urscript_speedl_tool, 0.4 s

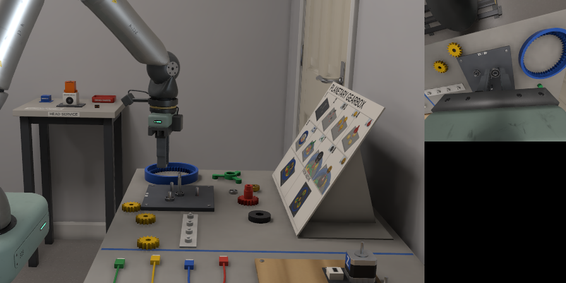R -111 337 1246, 0 100 0, 12 0 99, 20. Base. Camera 422, 0 22 97, 100 -2 0

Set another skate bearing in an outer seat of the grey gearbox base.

speedl(in_tool([-0.043, 0.014, -0.006, 0.00, 0.00, 0.06]), a=5)
rq_move(254)
set_base([0.000, 0.000, 0.000])
